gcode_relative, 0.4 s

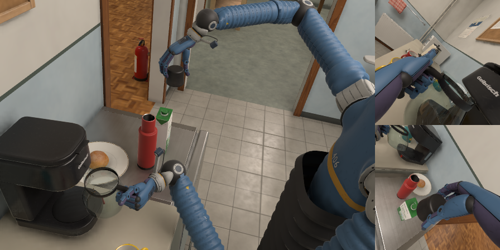R 681 -340 327, 0 0 -100, 85 53 0, 77, tips 14 0 145, 22 91 143, 6 92 143, -11 85 139. L 752 221 189, 95 32 1, 32 -95 1, 0, tips 60 -116 88, 22 -39 57, 5 -37 54, -12 -35 46. Camera 464 827 958, 10 -80 -60, -97 -21 12

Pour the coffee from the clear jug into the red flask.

T1 G91 G1 X1.1 Y-0.4 Z-0.5 A0.0 B0.0 C0.0 S62.2
T2 G91 G1 X29.2 Y-0.9 Z-18.6 A0.0 B0.4 C-0.2 S0.0
